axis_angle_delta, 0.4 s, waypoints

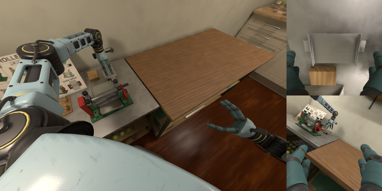R 420 -228 135, 26 97 -1, 86 -23 45, 112, tips 18 -65 131, 19 65 131, -19 65 131, -19 -65 131. L 540 509 82, 0 0 -100, -61 -79 0, 112, tips 19 84 120, 19 -84 120, -19 -85 120, -19 84 120. Base. Head 23 56. Camera 119 28 561, 51 22 -83, 39 -92 0

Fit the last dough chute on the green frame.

right position: 0.0 0.0 0.0; index: 0.0 0.0 0.0; middle: 0.0 0.0 0.0; ring: 0.0 0.0 0.0
left position: -0.1 0.0 -2.0; rotation: -0.08 0.23 0.97 0.4; thumb: 0.0 0.0 0.0; index: 0.0 0.0 0.0; middle: 0.0 0.0 0.0; ring: 0.0 0.0 0.0
base: 0.0 0.0 0.0
